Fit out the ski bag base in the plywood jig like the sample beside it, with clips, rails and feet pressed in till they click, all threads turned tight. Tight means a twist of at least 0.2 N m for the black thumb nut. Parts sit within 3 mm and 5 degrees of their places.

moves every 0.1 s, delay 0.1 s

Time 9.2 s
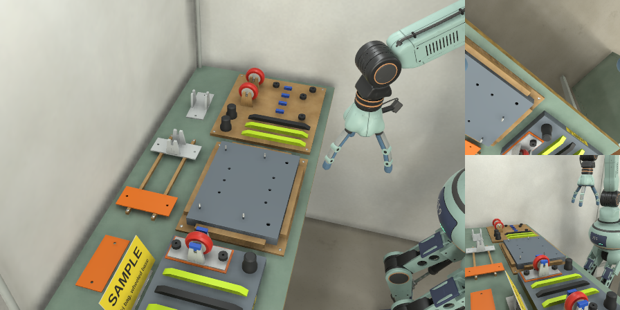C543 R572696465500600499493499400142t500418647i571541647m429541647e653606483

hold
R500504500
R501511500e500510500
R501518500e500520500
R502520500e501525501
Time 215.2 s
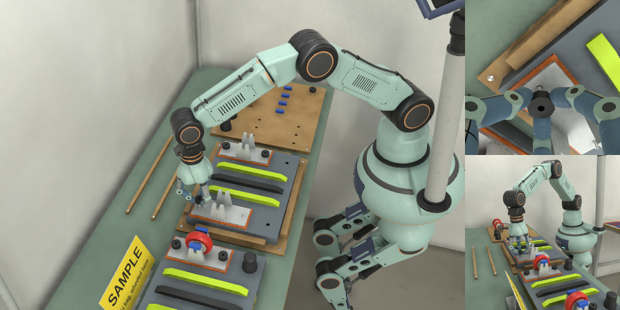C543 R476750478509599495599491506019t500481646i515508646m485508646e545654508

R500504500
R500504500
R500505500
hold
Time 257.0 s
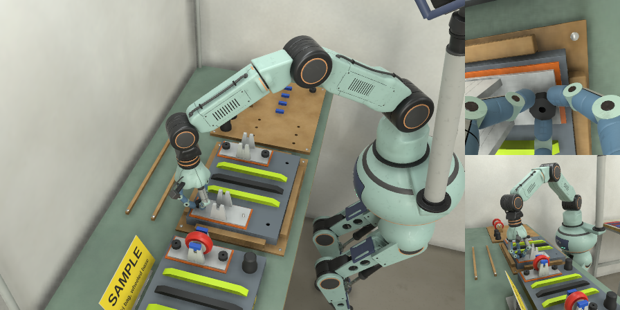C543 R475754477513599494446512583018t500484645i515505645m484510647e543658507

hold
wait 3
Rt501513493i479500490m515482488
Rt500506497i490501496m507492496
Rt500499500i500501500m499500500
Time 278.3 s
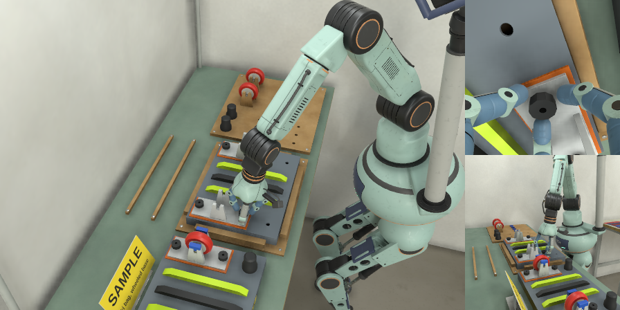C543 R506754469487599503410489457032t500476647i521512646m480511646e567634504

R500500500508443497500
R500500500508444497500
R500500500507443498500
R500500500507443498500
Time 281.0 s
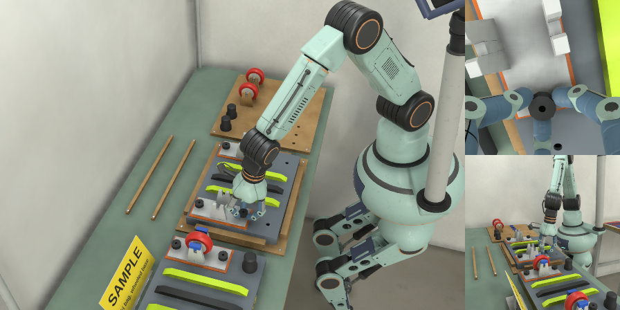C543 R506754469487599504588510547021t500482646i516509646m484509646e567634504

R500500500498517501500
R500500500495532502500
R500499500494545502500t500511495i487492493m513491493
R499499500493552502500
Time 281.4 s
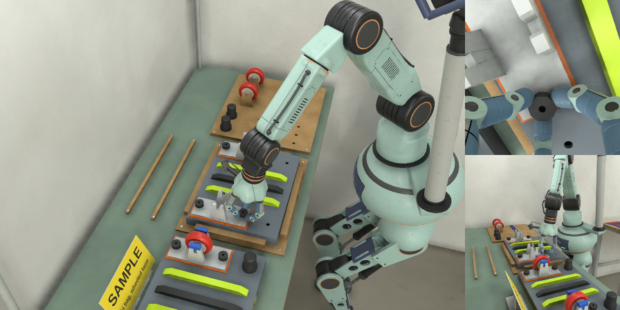C543 R506754469487599504597512523020t500482646i516509646m485510646e567634504

R499500500493555502500t500513494i485492492m515489491
R500499501492557503500t500515493i483491490m516488490
R500499501492558503500t500515492i482490490m517487489
R500500500493556502500
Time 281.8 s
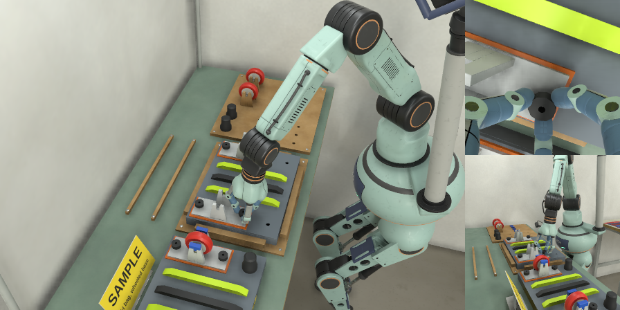C543 R506754469487599504582513444019t500483646i515509645m485510646e567634504

R499499500493556502500
R499499500492557503500
R500500500492557503500
R500499501493556503500
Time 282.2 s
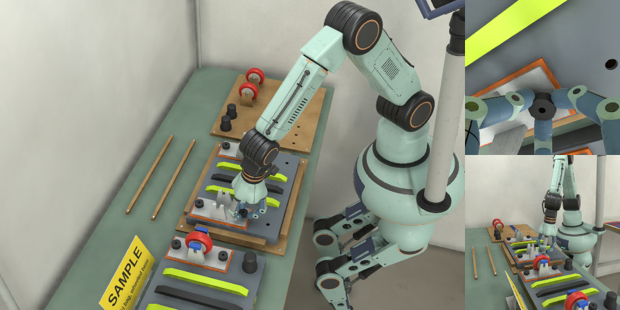C543 R506754469487599504510505401019t500483646i515509645m485510646e566634504

R499499501493557503500t500514493i484489491m518486488
R499500500492556503500
R500500500492556503500
R500500501493557503500
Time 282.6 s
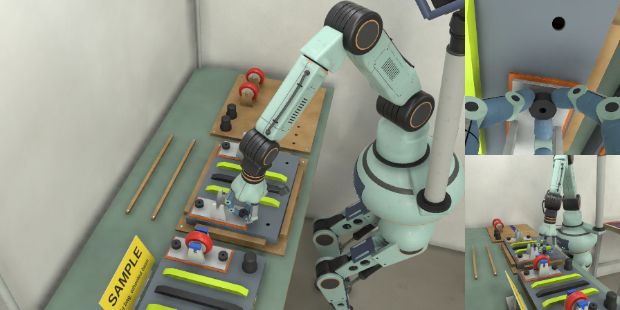C543 R506754469488599504432494427019t500483645i515509645m485510646e566634504

R500500501493556503500
R500500500493557503500i482489490m517485488
R500500500493557503500
R499500500493556503500
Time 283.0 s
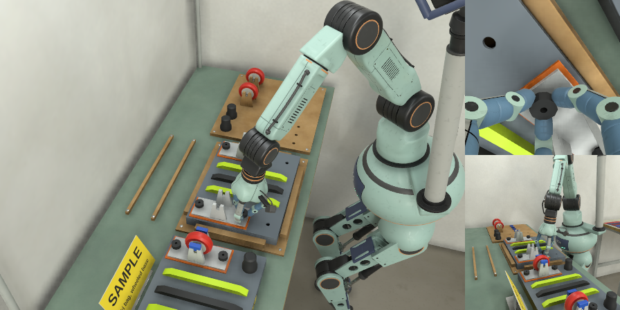C543 R507754469488599504401488505019t500484645i516509646m485510646e566634504

R499500501493556503500
R500500501493556503500
R500500501493557504500
R500500501493557504500
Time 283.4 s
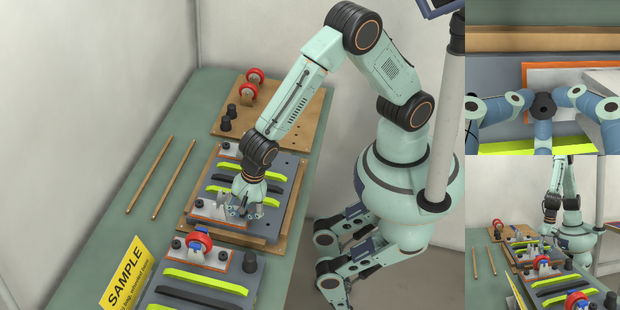C543 R506754469488599504439490578019t500483645i516509646m485509646e566634504

R500500500493556503500
R500500500493554502500t500514494i481490488m516485488
R499500500494547502500
R499500500495537502500
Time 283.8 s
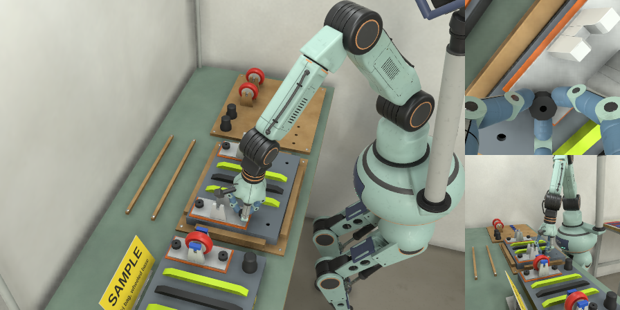C543 R506754469488599504519499598019t500483646i516509646m486509646e566634504

R500500500498520502500
R500500500500507501500
hold
hold
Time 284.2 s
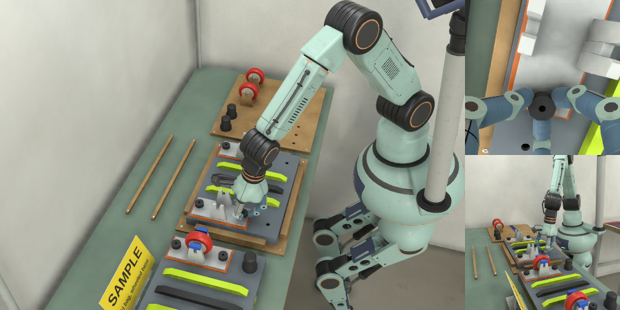C543 R506754469487599504551503586019t500482646i515509646m485508645e566634504

Rt500508497i491495495m508493495
Rt500501500i499500500m501500500
Rt500498500i502501500m498501500
Rt500496500i503502500m497501500
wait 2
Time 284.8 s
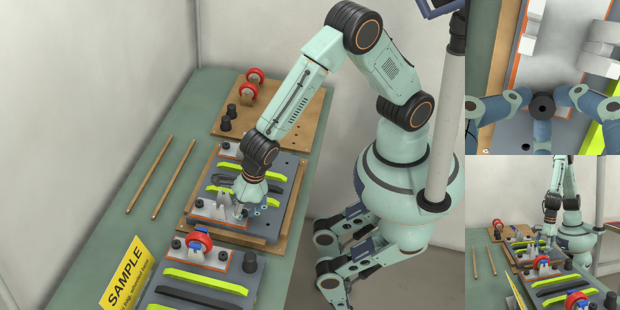C543 R506754469487599504551503586024t500480646i518511646m483510646e566634504

Rt500499500m499501500
Rt500499500i501500500m498501500
R500500500501491500500t500499500m498502501
R500500500503475499500t500499500i501501500
R500499500505460498500t500499500
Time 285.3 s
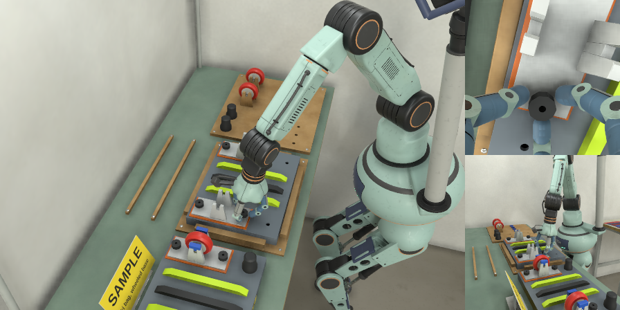C543 R506754469487599504546503589029t500477646i520511646m480511646e566634504

R499499500506449498500
R499500500507446498500i501500500
R500500500508443498500
R500500500507443498500
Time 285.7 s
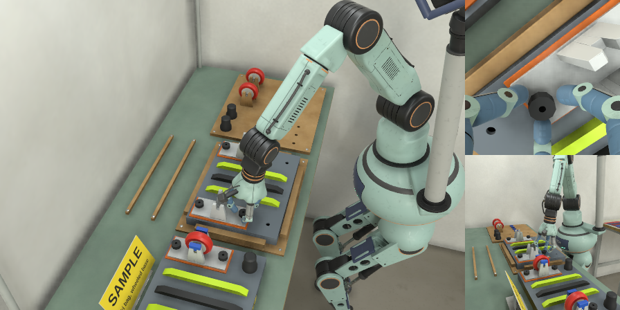C543 R506754469487599504478494597031t500476646i520512646m480512647e566634504

R500500500507443497500
R500500500508443498500
R500500500508442498500
R500500500508443497500
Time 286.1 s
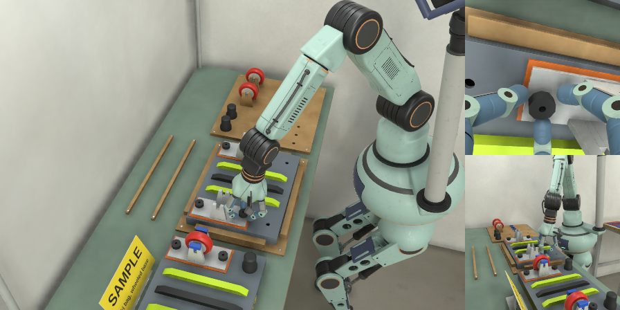C543 R506754469487599503412487545032t500476646i521512646m480512647e567634504

R500500500508443497500
R500500500507443498500
R500500500507443498500
R500500500508443498500
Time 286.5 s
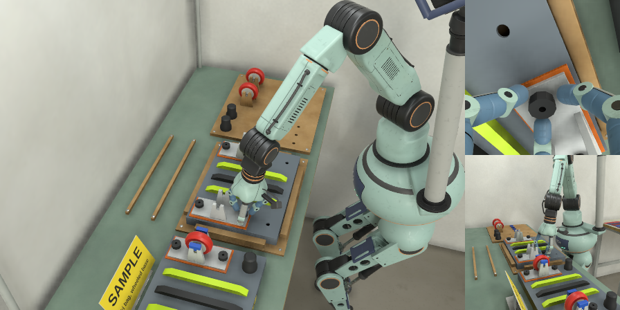C543 R506754469487599503409489461032t500476646i521512646m480512647e567634504

R500500500508443498500
R500500500508443497500
R500500500508443497500
R500500500508443498500
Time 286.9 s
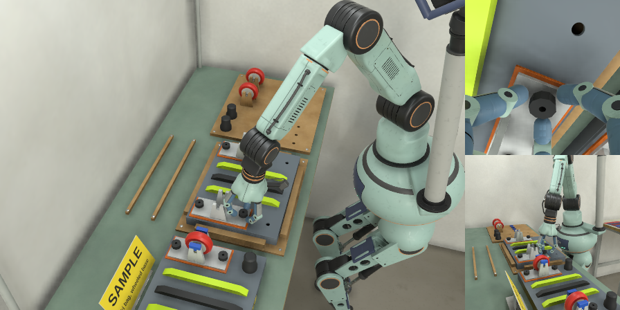C543 R506754469487599504470500404032t500476646i521512646m480512647e566634504

R500499500508443498500
R500499500508443498500
R500500500508443498500
R500500500508442497500
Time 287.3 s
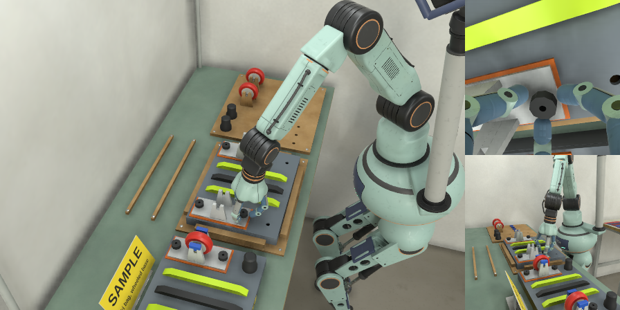C543 R506754469487599504553511416032t500476646i521512646m480512647e567634504

R500500500508443497500
R500500500507444498500
R500500500507442498500
R500500500507449498500
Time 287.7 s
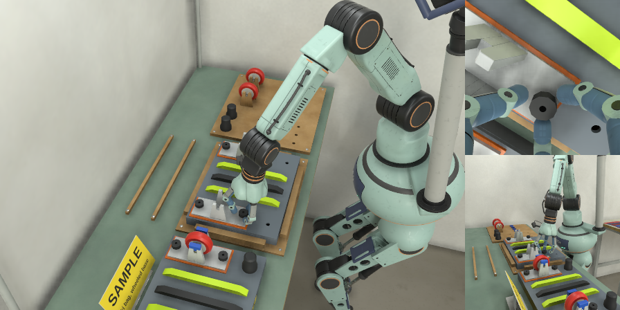C543 R506754469486599504598514488032t500476646i521512646m480512647e567634504

R500500500506458498500
R500500500504471499500
R500500500502487500500
R500500500500497500500
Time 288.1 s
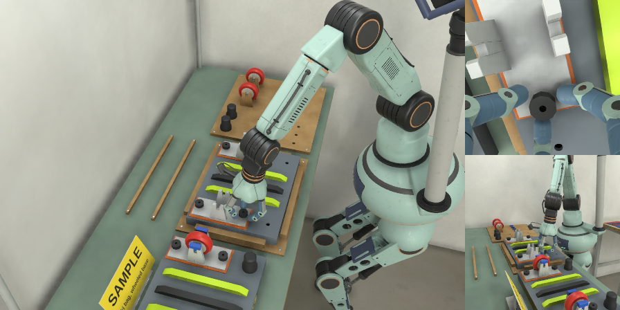C543 R506754469486599504586510549032t500476646i521512646m480512647e567634504

hold
hold
Rt500504500i496498500m504497500
hold
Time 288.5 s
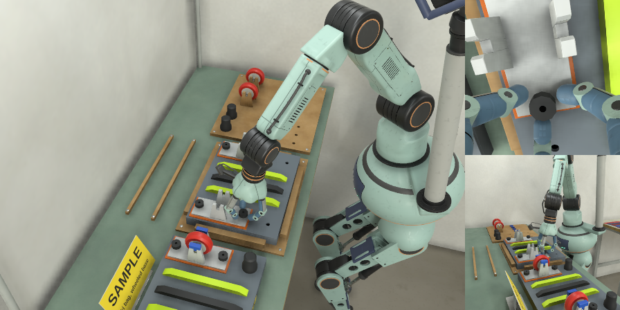C543 R506754469486599503585510552032t500476646i521512646m480512647e567634505

Rt500504500i496498500m505497500
Rt500504500i496498500m502499500
Rt500505500i496498500m500500499
R500500500t500501500i499500500m502499499
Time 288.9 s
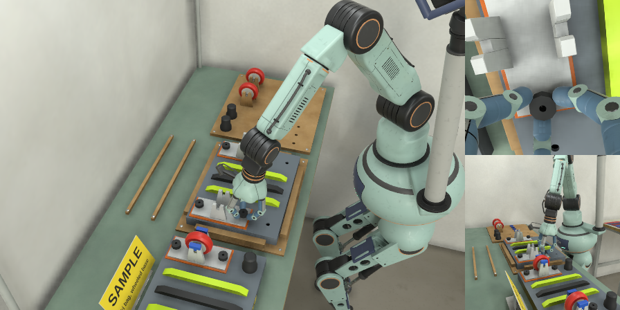C543 R506754469486599503585510552023t500481647i516510647m482510647e567634505

Rt500506497i492495496m510494495
Rt500510494i487492492m516491492
R500500500499509500500t500511495i486492492m516491492
R500500500497525501500
R500499500495540502500
R500499500493550502500t500510495
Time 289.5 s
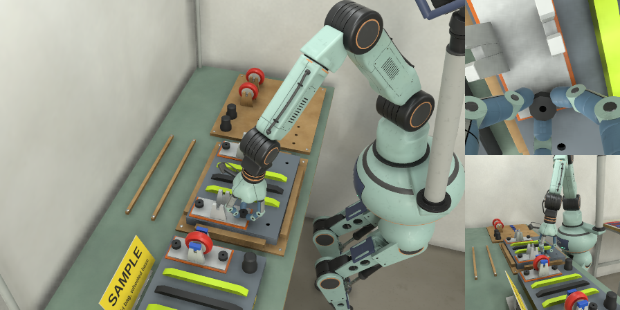C543 R506754469486599504593511536020t500482646i516508646m485510646e567634504

R500500501492555502500t500511494i484494492m514490492
R500500501492557503500t500513494i482494491m516488491
R500499500492556503500t500514493i481493490m518487489
R500499500492557502500t500515493i480492490m520486488
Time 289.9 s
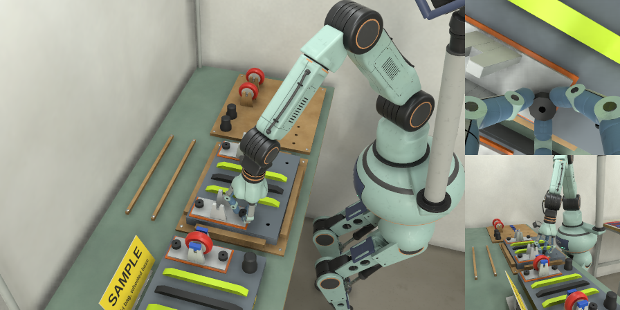C543 R506754469486599504589514457019t500483646i515508646m485510646e567634505

R500500500492558502500
R500499500492557503500m520486487
R500499500492556503500
R500500499492557503500
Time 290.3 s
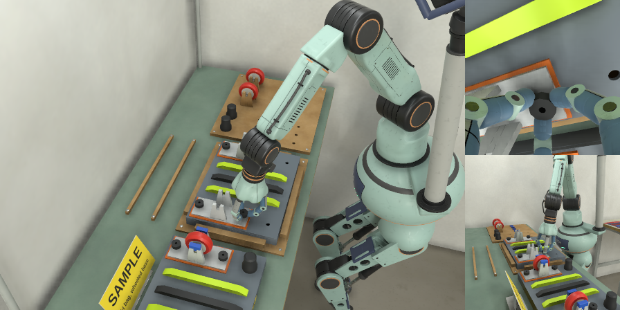C543 R506754469486599504525507404019t500483646i515508645m484510647e567633505

R500500499492558503500
R500499500492557503500
R499499500492556502500i480493490m520485486
R499500500492557503500
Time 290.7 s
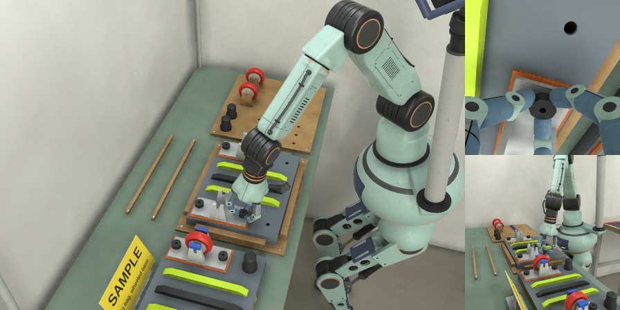C543 R507754469486599504443495418019t500483646i515508646m484510647e567633504

R499500500492557503500
R499500500492557503500
R499500500492557503500
R499500500492557503500
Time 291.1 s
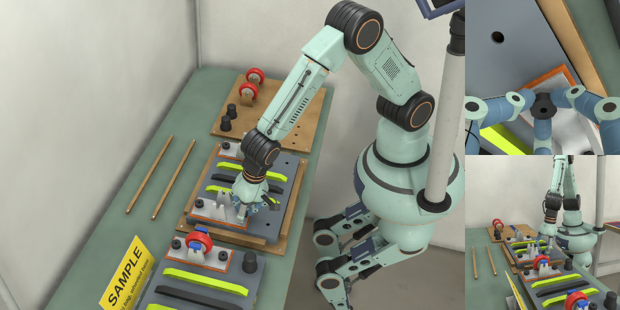C543 R507754469487599504401487491019t500484645i515508646m484509647e567634504

R499500500492557503500
R499500500492558503500t500513494i479493488m521485486
R499500501492557503500
R499500501493557503500
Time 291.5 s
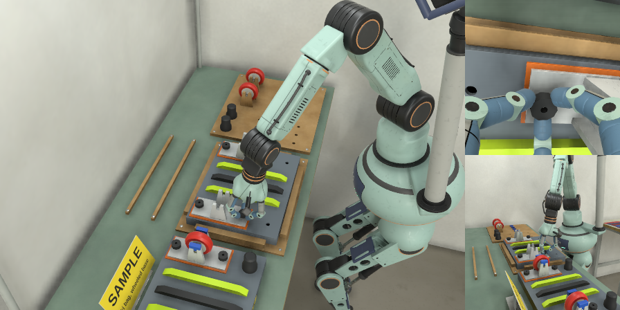C543 R507754468487599503430488570019t500484645i515509646m484509647e567634504

R500500501493557503500
R500500501492558503500
R500500501493552503500
R500500501494543502500
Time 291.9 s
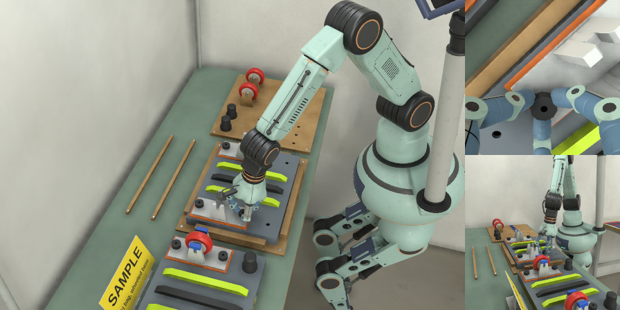C543 R506754468487599503509498600019t500483646i515509647m484509646e567634504

R500500500496529501500t500514493m520488488
R500500500499513501500
hold
Ri480490488m521490488
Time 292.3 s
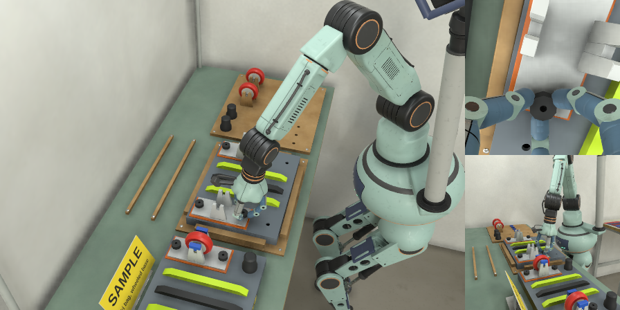C543 R506754469487599504551504586019t500483646i514510646m484507646e566634504

hold
Rt500507497i489495495m511495495
Rt500501500i499500500m501500500
Rt500498500i502501500m498501500
R500500500t500496500i503502500m497502500
Rt500496499i503502499m496502499
Rm497501500
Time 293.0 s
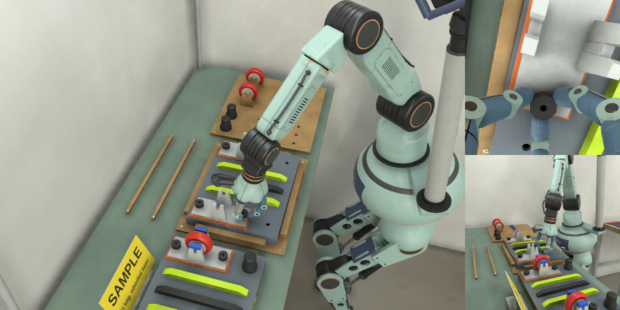C543 R506754469486599504551503586024t500480646i517511647m481508646e567634504

Rt500498500i503501500m498502500
Ri502500500
R500500500501491500500t500499501m500502501
R500500500503475499500
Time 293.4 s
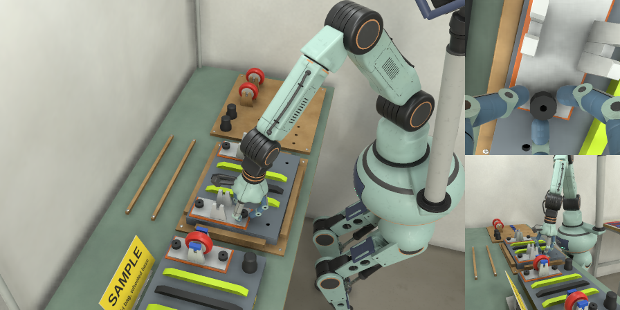C543 R506754469486599504549503587031t500477646i520513647m479510646e567634504

R500500500505460498500m501501500
R500500500507450497500
R500500501507445497500
R500500501507442498500m500501500
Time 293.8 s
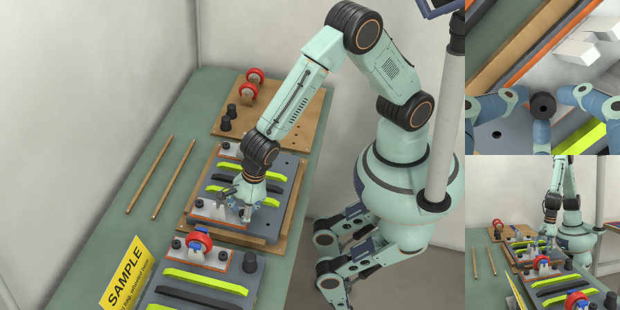C543 R506754469487599504488495599031t500476647i520513647m480511647e567634504

R500500501507443498500
R500500500508443498500
R500500500508443498500
R500500500508443497500
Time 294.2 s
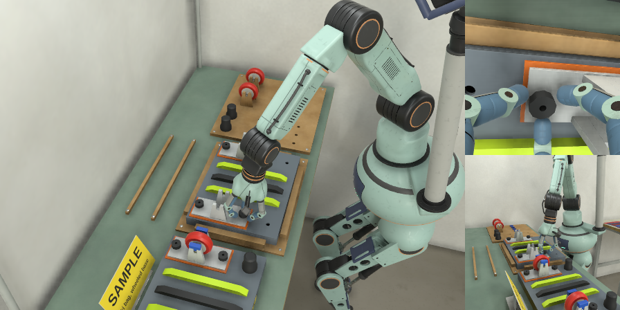C543 R506754469487599503417487554031t500476647i520513647m480512647e567634505

R500500500508443497500
R500500500508443498500
R500500500507443498500
R500500500508443497500
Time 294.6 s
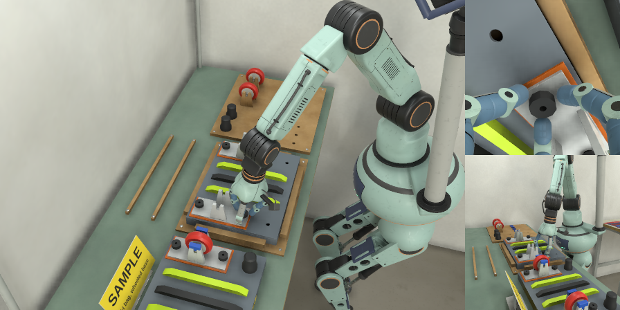C543 R506754469487599504405488470031t500476647i520513647m480512647e567634504

R500500500508443497500
R500500500508443498500
R500500500508444498500
R500500500508443497500
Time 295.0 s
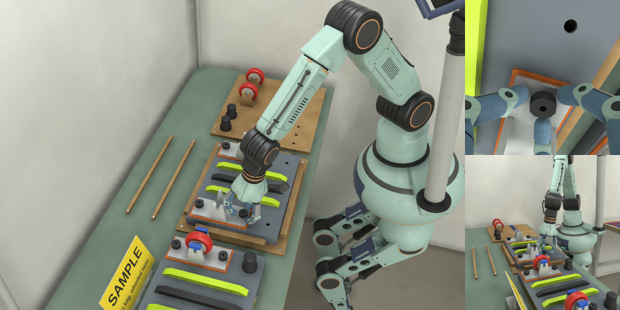C543 R506754469487599504461498408031t500476647i520513647m480512647e567634504

R500500500508443497500
R500500500507443498500
R500500499507442498500
R500500500508443498500
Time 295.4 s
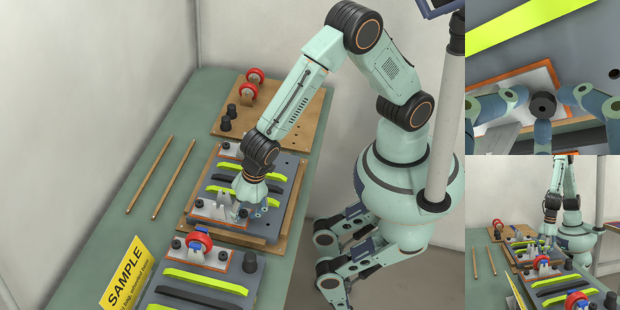C543 R506754469487599504545509411031t500476647i520513647m480512647e567634504

R500500500508443498500
R500500500508443498500
R500500500508443498500
R500500500508442497500
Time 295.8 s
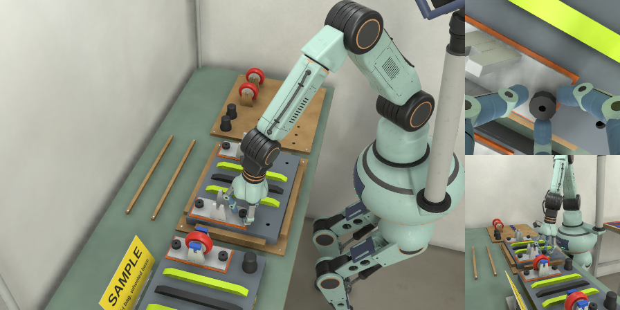C543 R506754469486599504596515477031t500476647i520513647m480512647e567634504

R500500500507448497500
R500500500506457498500
R500500500504471499500
R500500500501488500500
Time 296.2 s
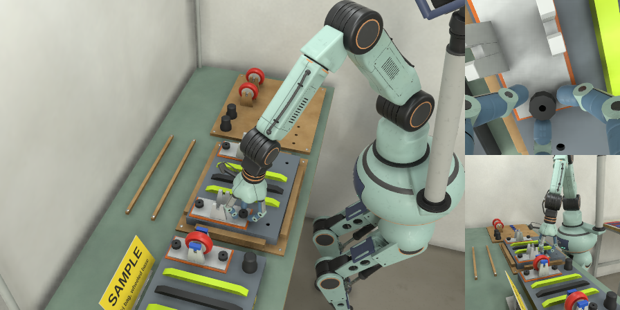C543 R506754469487599504587510547031t500476647i520513647m480512647e567634504

R500500500500497500500
hold
hold
Rt500505500i496497500m504497500
hold
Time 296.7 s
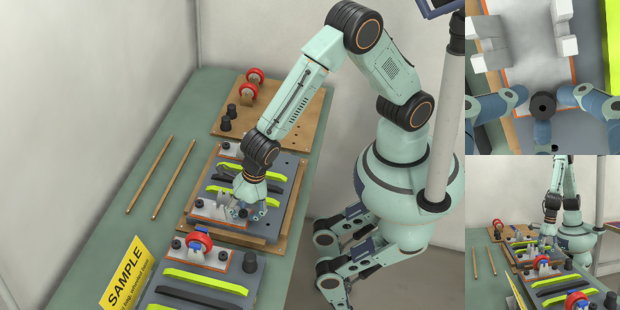C543 R506754469486599503584510553031t500477647i520512647m480512647e567634504

Rt500505500i496497500m504497500
Rt500505500i496497500m504497500
Rt500501499i499499499m502499499
Rt500507496i491495495m509495495
Rt500513493i484490490m516491490
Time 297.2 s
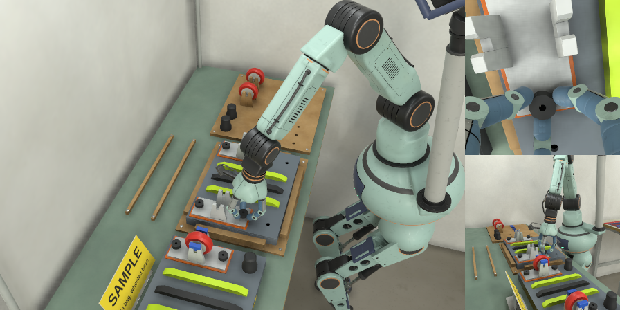C543 R506754469486599503584510553022t500481647i517510647m483510647e567634504

Rt500516492i480488488m520489488
R500499500499509501500
R500499500496525501500
R500499500494540502500m518488489
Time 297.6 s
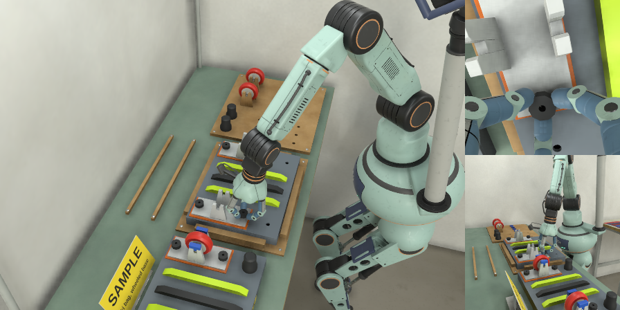C543 R506754469486599504590511543019t500483646i515509646m485510646e567634504

R500499500493550502500
R500499500493555502500
R500499501492558502500
R500499500492558503500
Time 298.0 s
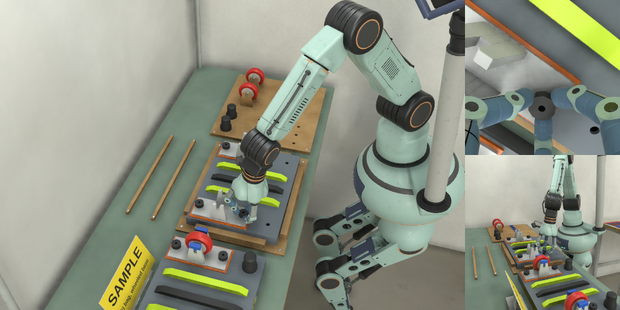C543 R506754469487599504594514469019t500483646i515509645m485510646e567634504

R500499500492557503500
R500499500492558502500i482490490m518487489
R500499501492558502500
R500499501492558503500
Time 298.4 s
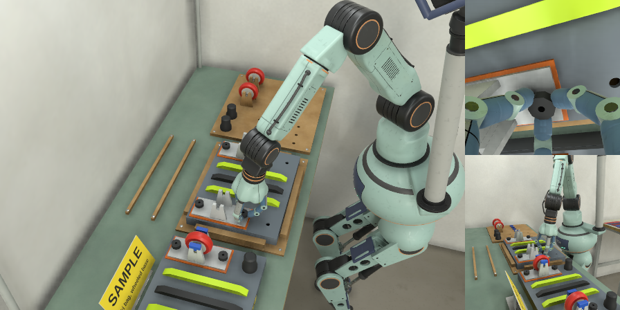C543 R506754469487599504536508407019t500483646i514509645m485509646e567634504

R500499500492557503500
R500499500492557503500
R500499501492557503500i484488491m519487487
R500499500492558503500
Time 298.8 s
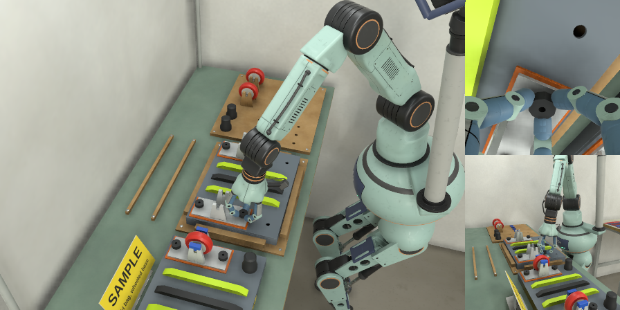C543 R506754469487599504453497412019t500483646i514510645m484509647e567634504

R500500500492558503500
R500500500492557503500
R500500500492557503500
R500500500492557503500i482488489m518485486
